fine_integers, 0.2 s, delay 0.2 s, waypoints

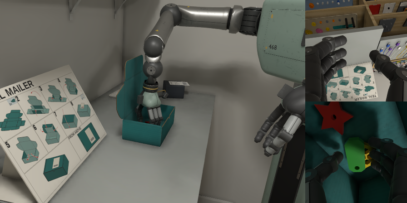R 522 -257 882, 4 -3 -100, -35 94 -5, 44, tips 0 -32 145, 23 28 146, 0 30 146, -23 34 146. L 448 270 1054, 42 -17 -89, 69 70 19, 39, tips 0 33 145, 23 -24 147, 0 -24 147, -23 -24 146. Base. Camera 918 638 1325, -40 -85 -33, -91 40 7
52233,-25658,88240,-5485,30539,-638,4442,0,-3169,14493,2303,2840,14623,0,3043,14589,-2303,3352,14621,44752,26981,105391,10694,24523,183,3904,0,3252,14475,2303,-2420,14669,0,-2422,14670,-2303,-2413,14614,0,0,0

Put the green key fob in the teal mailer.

51318,-25255,94240,-5490,30551,-697,4595,0,-3039,14481,2303,2807,14615,0,3088,14675,-2303,2926,14621,44719,26986,105314,10693,24522,188,3919,0,3321,14458,2303,-2452,14677,0,-2455,14678,-2303,-2445,14623,-11,35,1
